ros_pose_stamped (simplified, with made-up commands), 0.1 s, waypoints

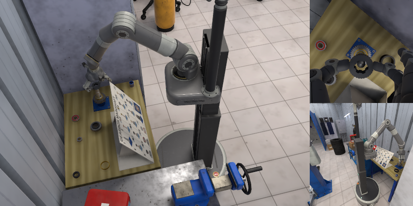R 613 -136 182, 17 -17 -97, -71 -71 0, 48, tips 0 -37 160, 30 94 176, 0 34 160, -30 99 175. Base. Camera 199 1192 1513, 2 -65 -76, -100 3 -6
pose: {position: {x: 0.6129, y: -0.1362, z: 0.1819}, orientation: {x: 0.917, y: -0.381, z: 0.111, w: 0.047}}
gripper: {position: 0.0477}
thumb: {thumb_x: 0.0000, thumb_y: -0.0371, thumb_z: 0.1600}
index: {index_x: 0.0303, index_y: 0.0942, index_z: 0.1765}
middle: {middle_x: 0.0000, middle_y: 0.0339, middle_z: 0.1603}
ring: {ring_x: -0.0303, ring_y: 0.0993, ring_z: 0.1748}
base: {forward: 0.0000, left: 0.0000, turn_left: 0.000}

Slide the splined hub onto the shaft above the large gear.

pose: {position: {x: 0.6137, y: -0.1368, z: 0.1456}, orientation: {x: 0.920, y: -0.372, z: 0.111, w: 0.045}}
gripper: {position: 0.0336}
thumb: {thumb_x: 0.0000, thumb_y: -0.0156, thumb_z: 0.1500}
index: {index_x: 0.0303, index_y: 0.0943, index_z: 0.1764}
middle: {middle_x: 0.0000, middle_y: 0.0023, middle_z: 0.1454}
ring: {ring_x: -0.0303, ring_y: 0.0989, ring_z: 0.1750}
